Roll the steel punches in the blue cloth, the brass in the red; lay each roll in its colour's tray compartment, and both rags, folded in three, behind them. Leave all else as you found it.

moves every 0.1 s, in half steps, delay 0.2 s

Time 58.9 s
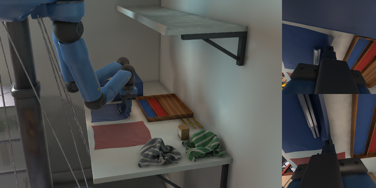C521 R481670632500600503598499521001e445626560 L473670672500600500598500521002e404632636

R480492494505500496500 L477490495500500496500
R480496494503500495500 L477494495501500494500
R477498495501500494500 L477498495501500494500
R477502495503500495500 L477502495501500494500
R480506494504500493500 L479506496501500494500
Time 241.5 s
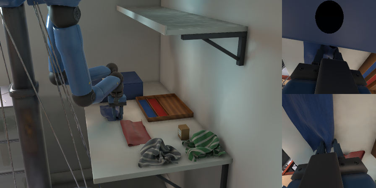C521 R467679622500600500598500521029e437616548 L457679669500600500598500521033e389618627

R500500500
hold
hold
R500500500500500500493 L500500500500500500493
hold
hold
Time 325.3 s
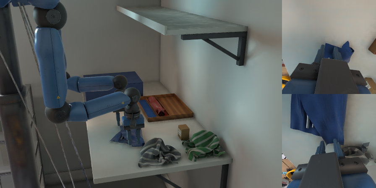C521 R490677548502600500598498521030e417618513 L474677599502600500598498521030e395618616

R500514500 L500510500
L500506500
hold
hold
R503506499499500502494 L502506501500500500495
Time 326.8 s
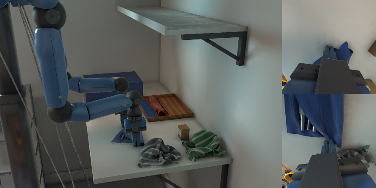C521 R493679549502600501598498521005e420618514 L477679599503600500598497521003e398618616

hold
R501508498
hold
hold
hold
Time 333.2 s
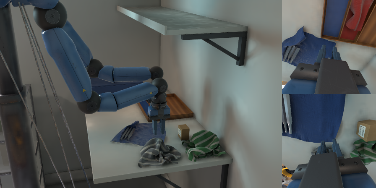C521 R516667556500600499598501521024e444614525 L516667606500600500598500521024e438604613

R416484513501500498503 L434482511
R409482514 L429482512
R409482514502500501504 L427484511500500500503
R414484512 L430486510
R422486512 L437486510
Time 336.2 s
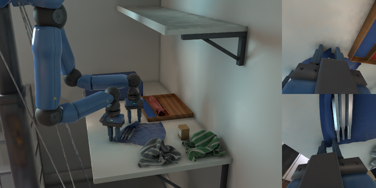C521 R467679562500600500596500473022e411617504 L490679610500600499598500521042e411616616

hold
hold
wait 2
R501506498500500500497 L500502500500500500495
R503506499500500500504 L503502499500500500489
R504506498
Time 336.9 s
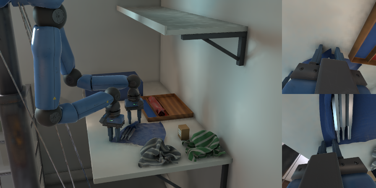C521 R467679562500600500596500473022e411617504 L490679610500600500598500521042e411616616

R504506498499500502504 L503502499500500500482
R506506499
R506506499500500500505 L503502499500500500490
R506506499 L504502500
R504506498500500500507 L506502499500500500493
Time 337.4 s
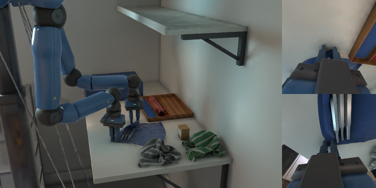C521 R468679561500600500596500473009e411617505 L491679610500600500598500522018e411616616

R505506496
R507506497500500500505 L504502498500500500496
R507506497
L503502499
R504506498500500500490 L503502499500500500495
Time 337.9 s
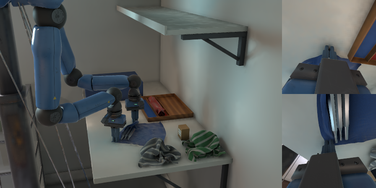C521 R469679561500600500596500473002e411617505 L491679610500600500598500522005e412615616

hold
hold
hold
hold
hold
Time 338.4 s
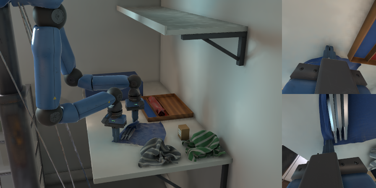C521 R469679561500600501596500473000e411617505 L491679610500600500598500522002e412615616

hold
hold
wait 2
L498496499
L494492501
L490488501
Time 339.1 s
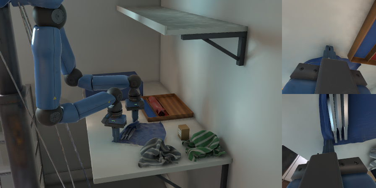C521 R469679561500600501596500473000e411617505 L491679610500600500598500522002e412615616

L487488501
L480494502
L475498503
L471498505
L466498505
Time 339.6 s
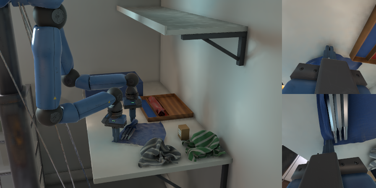C521 R469679561500600501596500473000e411617505 L486677611500600500598500522002e407617616

L464498505
L462500504
L463500503
L464500501
L469502500
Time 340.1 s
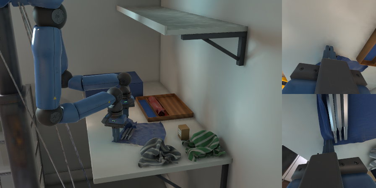C521 R469679561500600500596500473000e411617505 L475676612500600500598500522002e396618617

L472502499
L472504499
L473504497
R501504498498498499500 L475504498
R499504497 L478504498
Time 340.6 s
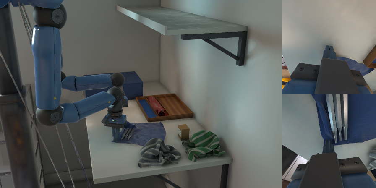C521 R469679561500600500596500473000e411617505 L468677612500600500598500522002e388618617

R499504497500496500500 L479504496
R499504494 L482504496
R498504492499494502500 L483502497
R497504489499492502500 L486500496
R499504487500492500500 L487500494
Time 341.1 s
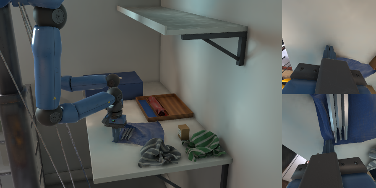C521 R469679560500600500597500476000e411617505 L462678611500600500598500522002e383618618

R497504486500492500500 L486502492
R497504486500492500500 L488502490
R497504486500490500500 L488500490
R498504485498488499500 L489500488
R496504483497488501500 L489500488
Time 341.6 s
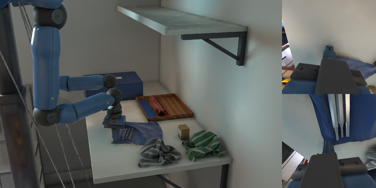C521 R468679557500600501599500485000e409617504 L458678608500600500598500522002e379618619

R496504483499488502500 L490500486
R496504483500488500500 L491500487
R496504483500488500500 L492500486
R497504482500488500500 L492500486
R496504481500488500500 L492500486
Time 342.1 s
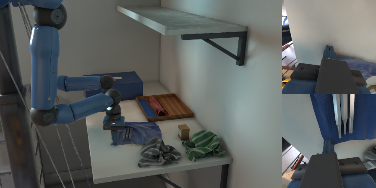C521 R468679553500600500600500495000e406616502 L456678605500600500598500522002e377617620

R495504482499488502500 L493500484
R496504483497488501500 L493500484
R496504483498488499500 L494500487
R496504483500490500500 L494500487
R496504483499490502500 L494500487
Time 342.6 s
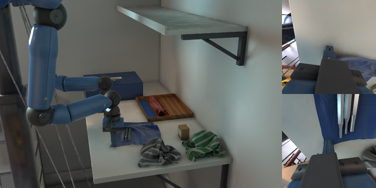C521 R467679549500600500600500507000e403616501 L454679601500600500598500522002e377617621

R497504486499490502500 L494500487
R497504486500490500500 L495500490
R497504486500492500500 L496500491
R497504489497494501500 L496500491
R498504492497494501500 L497500493
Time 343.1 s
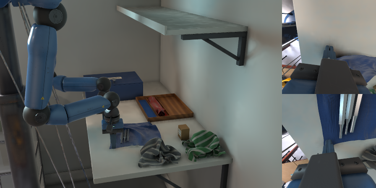C521 R467679546500600500599500515000e401615501 L453679598500600500598500522002e376617621

R497504493 L498500496
R499504494500498500500 L499500497
hold
hold
hold
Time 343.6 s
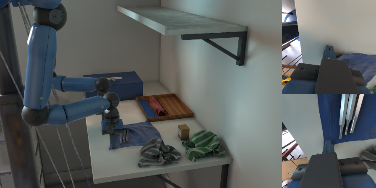C521 R467679545500600500598500518000e400615501 L452679597500600500598500522002e376617622

L499500502
L500500504
L497500508
L497500508
L496500510
L498500511
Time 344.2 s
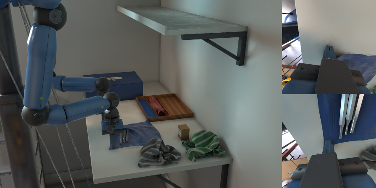C521 R467679545500600500598500518000e400615501 L452679599500600500598500522002e375617622

L498500511
L498500511
L497500508
L497500508
L497500508
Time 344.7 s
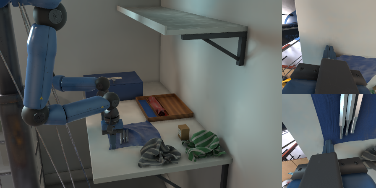C521 R467679545500600500598500518000e400615501 L451679601500600500598500522002e374617621

L499500506
hold
hold
R499498497 L498500499
R498492496 L499500494500500500510
R498484499 L499500494500500500509
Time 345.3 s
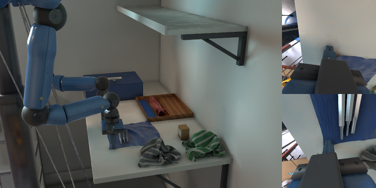C521 R466679545500600500598500518000e400615500 L451679602500600500598500522002e373617621

R500480500500502500510 L499500497500500500520
R502476504500502500506
R501474506500500500508 L500496500500500500522
R504476509500500500500 L501488503
R505482510 L500480507500500500521
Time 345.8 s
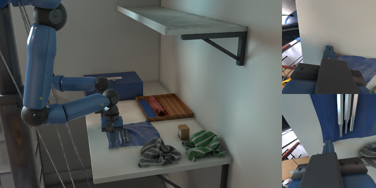C521 R466674545500600500599500517008e400615500 L451679602500600500598500522002e373617621

R507488516500502500506 L500474512
R507494523500502500505 L501470513
R509498531 L502474515
R510498537500500500503 L504480519500500500503
R511498542 L505484522
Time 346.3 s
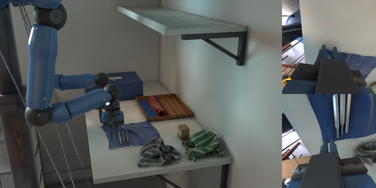C521 R468671550500600500599500516011e405616502 L451673604500600500598500522024e372617621

R510498544500502500500 L503484525
R510498544 L501486524
R510498544502502501505 L500488523500500500503
R509500541 L500492519
R509500539500500500503 L500494514
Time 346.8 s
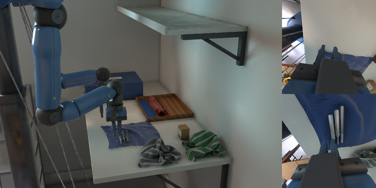C521 R471670563500600500599500515019e414618508 L452668611500600499598500522030e372617619

R507498530 L502496508
R505498522
R503500511
hold
hold
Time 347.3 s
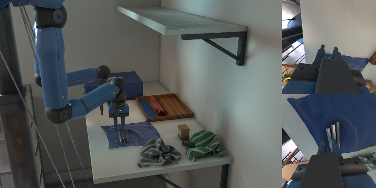C521 R473670570500600500599500515022e418618512 L452667613500600500598500522030e372617618

R502504482500500500497
R504510463500502500495
R506514449
R505514444
R505512451
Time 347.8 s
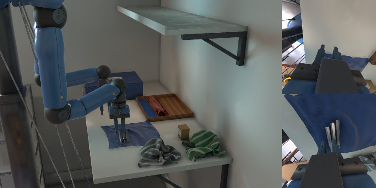C521 R474672563500600500599500514016e415618509 L452667613500600500598500522030e372617618

R504510463
R501506479
hold
R500500500500500500497
R500500500500500500497
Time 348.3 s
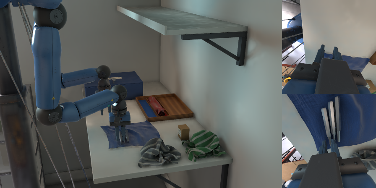C521 R474674555500600500599500514017e411617507 L452667613500600500598500522030e372617618

hold
hold
R500500500500500500497
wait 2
R502504497
R503508495
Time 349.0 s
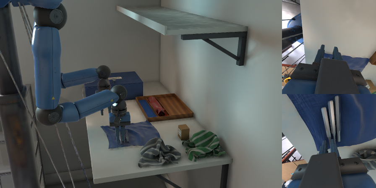C521 R474675555500600500599500514014e411617507 L452667613500600500598500522030e372617618

R500510496
R499512497
R500512500
R500510500
R500508500
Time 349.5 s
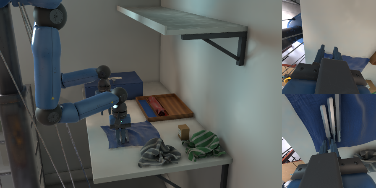C521 R475677554500600500599500514013e410617507 L452667613500600500598500522030e372617618

R500508500
hold
R500500500500500500494
R502498501
R502498501500500500493
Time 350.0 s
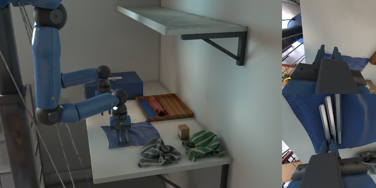C521 R475679554500600500599500514014e410617507 L452667613500600500598500522030e372617618

R503500499
R503500499
hold
hold
hold
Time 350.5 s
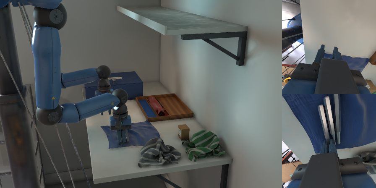C521 R475679554500600500599500514008e411617507 L452667613500600500598500522030e372617618

R500496500
R499490502
R499486502
R500482500
R500480500500502500500
R500478500
